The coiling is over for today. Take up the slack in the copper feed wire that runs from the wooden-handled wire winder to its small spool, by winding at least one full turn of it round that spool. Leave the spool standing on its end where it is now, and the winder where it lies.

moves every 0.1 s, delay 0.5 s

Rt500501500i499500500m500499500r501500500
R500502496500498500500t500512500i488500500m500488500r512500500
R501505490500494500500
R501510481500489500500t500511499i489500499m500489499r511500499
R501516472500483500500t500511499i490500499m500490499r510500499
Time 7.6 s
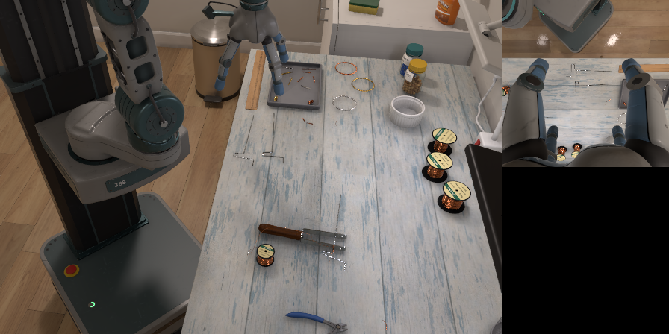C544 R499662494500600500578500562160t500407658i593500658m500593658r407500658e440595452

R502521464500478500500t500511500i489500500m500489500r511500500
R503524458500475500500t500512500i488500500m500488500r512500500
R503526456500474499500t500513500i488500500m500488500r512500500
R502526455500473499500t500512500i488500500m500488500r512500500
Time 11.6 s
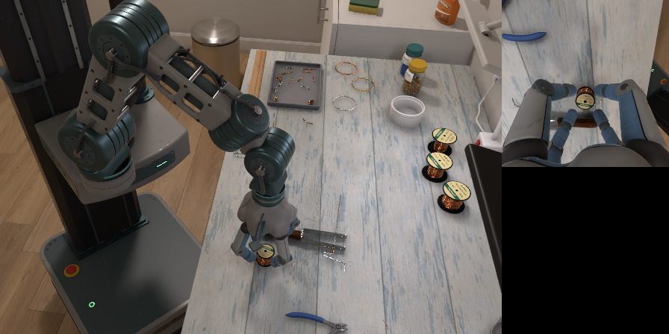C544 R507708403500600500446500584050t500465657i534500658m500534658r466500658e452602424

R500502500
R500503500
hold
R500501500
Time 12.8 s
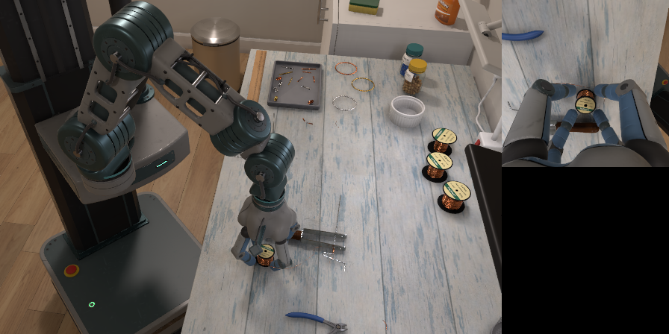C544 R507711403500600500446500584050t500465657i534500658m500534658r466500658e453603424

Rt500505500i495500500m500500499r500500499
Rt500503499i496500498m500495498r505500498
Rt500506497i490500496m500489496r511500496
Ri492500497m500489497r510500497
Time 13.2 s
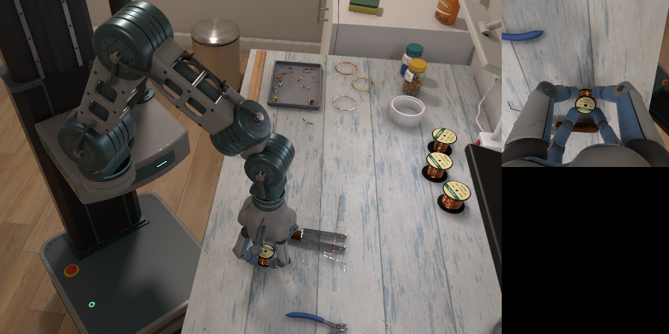C544 R507711403500600500446500584037t500472657i528500658m500529658r472500658e453603424

R500499500t500504499i493500498m500492498r508500498
R499496500t500503499
R498493500
R494491501
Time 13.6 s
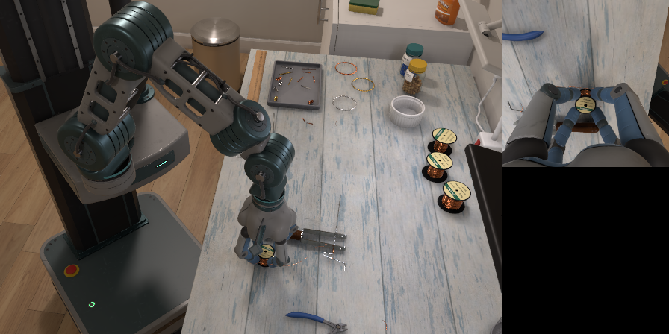C544 R507711403500600500446500584033t500475658i525500658m500527658r473500657e453603424

R490490501
R483490501
R476492502500501500500t500504499i493500497m500492497r508500497
R474494503500503500500i492500497m500491497
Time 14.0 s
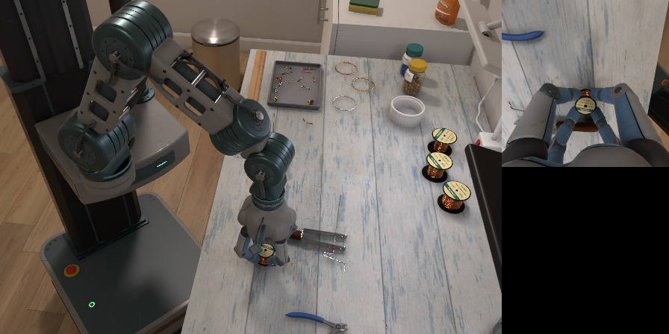C544 R507710403500600500446500584030t500476657i524500658m500526658r475500658e453603424

R476496503500504500500t500505498m500491496r509500496
R479498503500504501500m500491496
R482499503500504501500
R485499503500505500500
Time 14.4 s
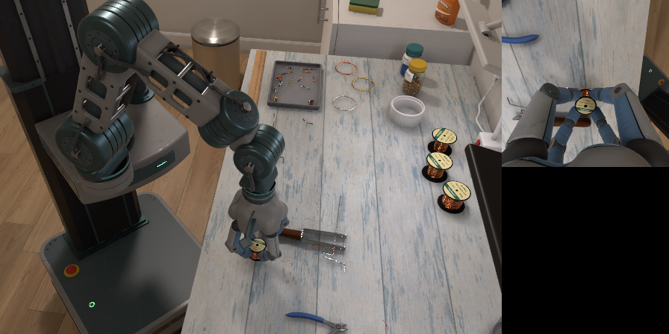C544 R502706403500600500446500584030t500476657i524500658m500526658r475500658e448600425

R487499503501505500500
R489500503501505501500
R491500502500505501500
R492500502500504500500
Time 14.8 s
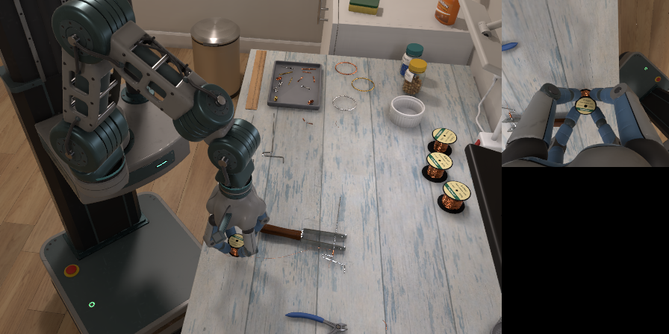C544 R492705405500600500451500587029t500477657i524500658m500525658r476500657e438598427

R494499502500504500500
R495499501500503500500
R496499501500503500500
R496499501
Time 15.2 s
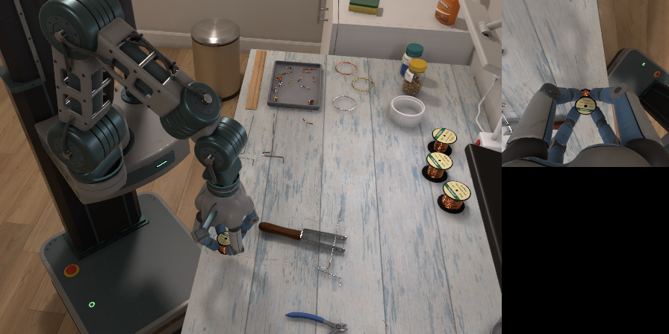C544 R487705406500600500458500591029t500477657i524500658m500525658r476500657e434597428

R496500501500502500500
R497500501500502500500
R497500501500503500500
R496499502500503500500
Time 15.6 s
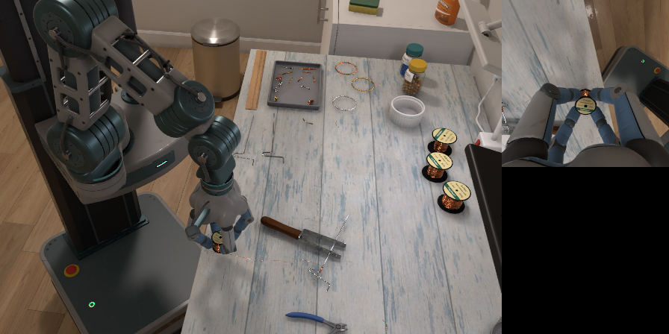C544 R484705406500600500463500593029t500477657i524500658m500525658r476500657e431596429

R497499501500503500500
R498499501
R499500500
hold
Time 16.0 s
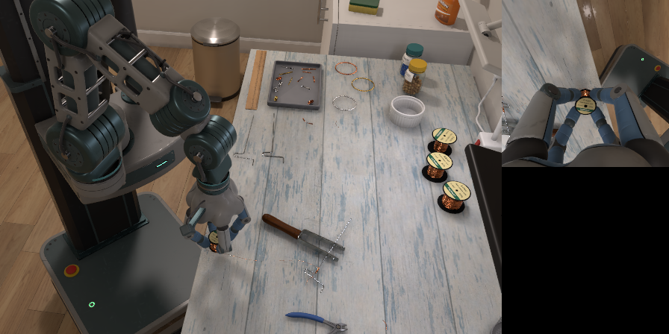C544 R483705407500600500466500594029t500477657i524500658m500525658r476500657e430596429

hold
R501503501500506500500
R501507501500513500500
R502510502500523500500
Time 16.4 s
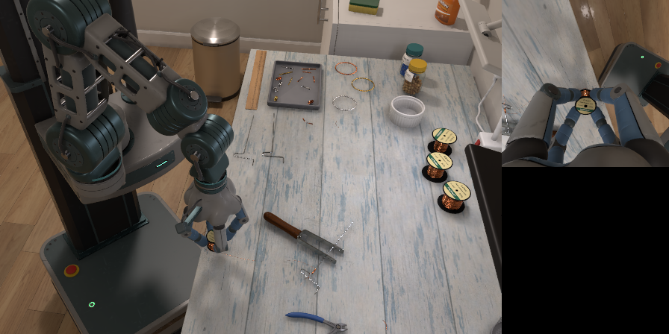C544 R482705407500600500469500595029t500477657i524500658m500525658r476500657e429596430

R502511502500532500500
R502511503500535500500
R502509503500533500500
R502506502500524500500
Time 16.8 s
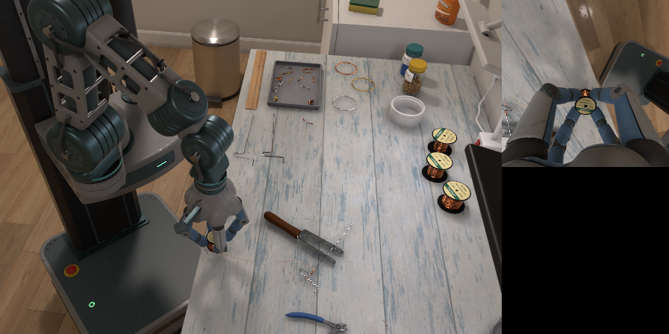C544 R482706407500600500475500597029t500477657i524500658m500525658r476500657e429596430

R501504501500514500500
R500502501
hold
R500501500500500500500
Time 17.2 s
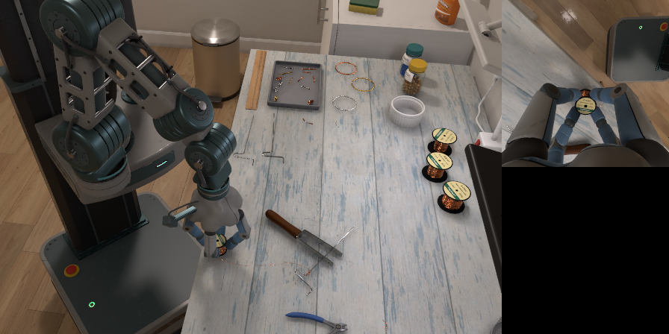C544 R482711408500600500520500598029t500477657i524500658m500525658r476500657e434596429

hold
R500500500
hold
hold
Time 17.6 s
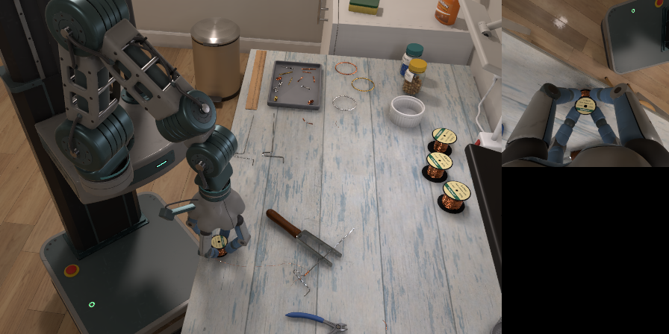C544 R483712409500600500537500593029t500477657i524500658m500525657r476500657e436596429

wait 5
Rm500491497
Rt500503498i494500497m500493497r506500497
Rt500497500i501500499m500500499r499500499
Rt500491500i508500500m500507500r492500500
Rt500490500i510500500m500509500r491500500
Rt500492500i509500500m500509500r491500500
Ri505500500m500505500r495500500
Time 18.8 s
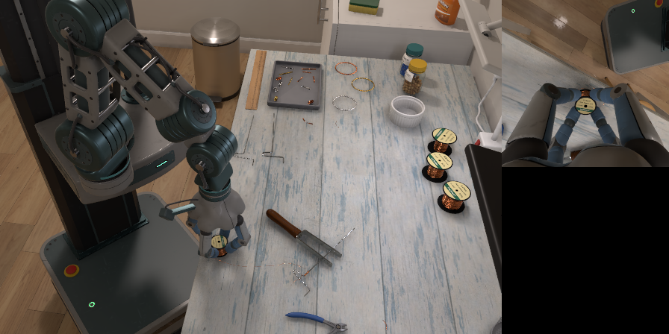C544 R483712409500600500537500593029t500477657i524500658m500525657r476500657e436596429

hold
hold
R500495500
R500489500
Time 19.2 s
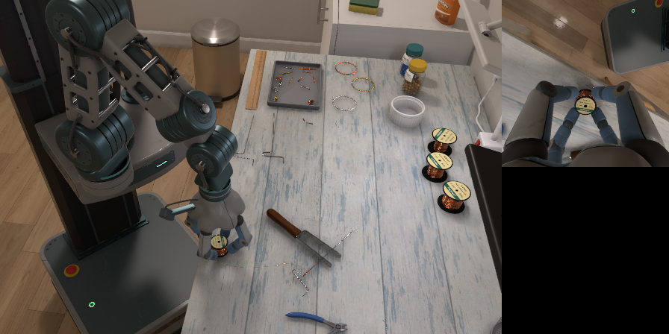C544 R483712409500600500537500593042t500469657i530500657m500530657r470500657e436596429

R500482499
R501477498
R506475495499500501500
R511477491497500502500
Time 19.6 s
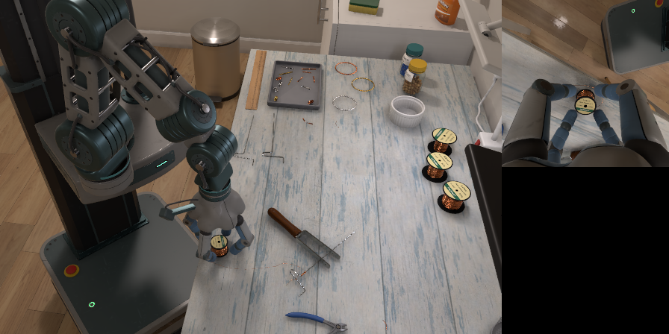C544 R483712409500600500537500593050t500465657i535500657m500535657r465500657e436596430

R518482485496500502500
R525487479494500503500
R531493474492500504500
R534499472491500504500
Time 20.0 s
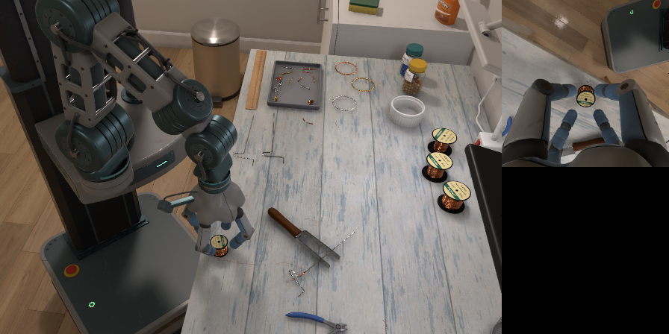C544 R483705408500600500537500593050t500465657i535500657m500535657r465500657e431595432

R534504471491500503500
R533508472491500503500
R530512474491500503500
R526515478492500503500
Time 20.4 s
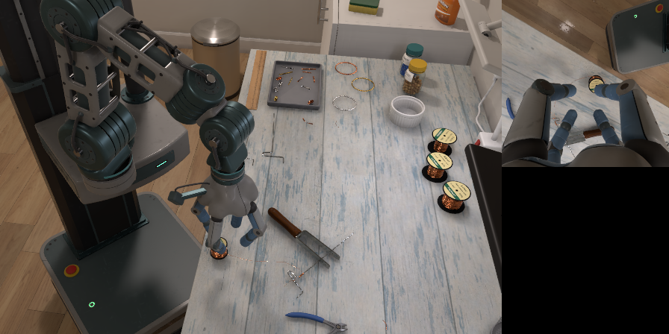C544 R492696401497600492537508592050t500465657i535500657m500535657r465500657e439596431

R520517483494500502500
R514518489495499501500
R507515493
R504511497
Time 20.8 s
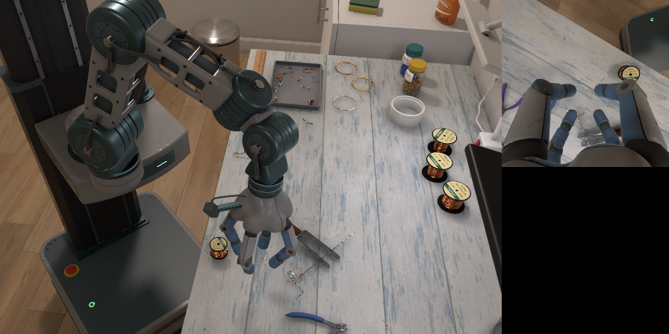C544 R505698390492598482537519591050t500465657i535500657m500535657r465500657e453600429

R502506499
hold
R500500500
hold
